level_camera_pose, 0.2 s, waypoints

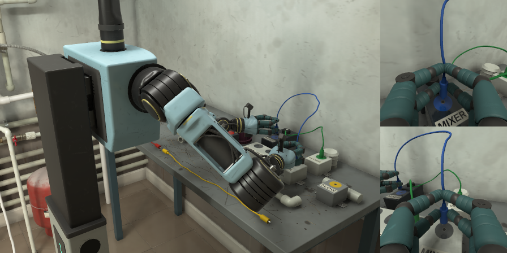R 351 551 1133, 65 3 76, 76 -1 -65, 0, tips 19 -6 128, 19 4 127, -19 12 130, -19 -11 130. L 332 554 1367, 99 4 13, 13 -2 -99, 0, tips 19 6 128, 19 -5 128, -19 -11 130, -19 12 131. Base. Camera 1511, -1 38 93, 100 2 0
R588638533565503576576499435000t500500500i500500500m500500500r500500500 L583639592599504513513498401000t500500500i500500500m500500500r500500500 B500500500

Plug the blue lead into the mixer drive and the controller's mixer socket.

R588642533565503576576499435000t500523485i500467472m500458467r500542466 L583644592599504513513498401000t500476484i500534470m500542466r500457465
